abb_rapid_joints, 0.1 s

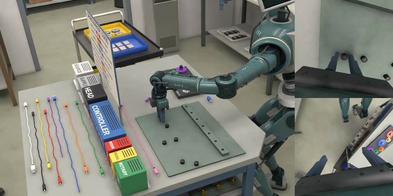R joints 156 43 -120 98 -42 104 -131, 355 -218 351, 0 0 -100, 0 100 0, 110. L joints 83 68 -85 74 88 -88 47, 485 497 24, 0 0 -100, -65 76 -1, 32. Torso joints 333. Base. Camera -63 1774 986, 37 -77 -52, -92 -38 -8
T_ROB_R: MoveAbsJ [156.4,42.6,-119.8,98.4,-42.4,103.7,-131.2], vmax, fine, tool0;
T_ROB_R: g_MoveTo 110.0;
T_ROB_L: MoveAbsJ [82.8,67.9,-84.6,73.9,88.0,-87.8,46.6], vmax, fine, tool0;
T_ROB_L: g_MoveTo 31.8;
Set_torso [333.1];
Set_base [0.0,0.0,0.0];

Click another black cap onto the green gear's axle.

T_ROB_R: MoveAbsJ [156.4,42.7,-119.8,98.6,-42.5,103.6,-131.1], vmax, fine, tool0;
T_ROB_L: MoveAbsJ [82.3,67.9,-84.1,73.9,87.8,-87.9,46.6], vmax, fine, tool0;
